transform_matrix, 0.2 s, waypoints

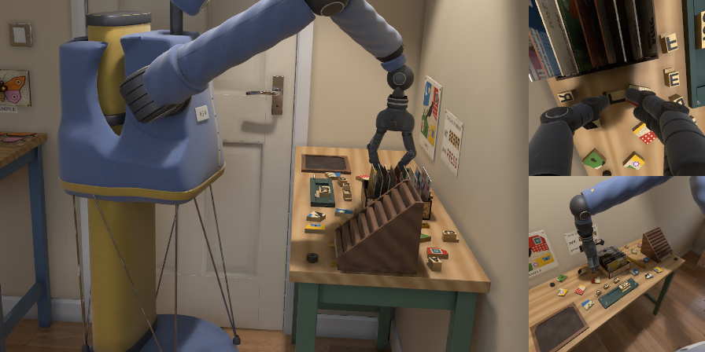R 711 49 904, -2 -4 -100, -100 10 2, 32, tips 0 -24 178, 15 22 180, -15 38 178. Base. Camera 824 -1874 1414, -24 93 -28, 97 26 3
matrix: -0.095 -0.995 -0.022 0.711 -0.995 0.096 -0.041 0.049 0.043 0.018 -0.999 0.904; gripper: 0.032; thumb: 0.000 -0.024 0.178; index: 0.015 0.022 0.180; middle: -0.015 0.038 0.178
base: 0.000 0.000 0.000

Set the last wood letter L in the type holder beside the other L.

matrix: 0.217 -0.976 -0.008 0.669 -0.976 -0.217 -0.025 0.036 0.023 0.014 -1.000 0.909; gripper: 0.017; thumb: 0.000 -0.021 0.177; index: 0.015 0.017 0.179
